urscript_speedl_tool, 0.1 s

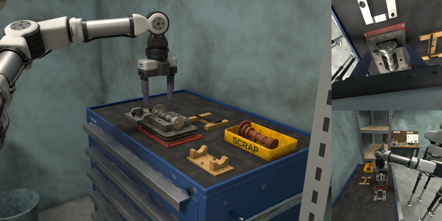R -25 296 997, 1 100 0, 83 -1 55, 76. Base. Camera 1357, 0 32 95, 100 1 0

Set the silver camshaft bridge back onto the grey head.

speedl(in_tool([0.231, 0.000, 0.019, -0.06, -0.02, 0.01]), a=5)
rq_move(13)
set_base([0.000, 0.000, 0.00])
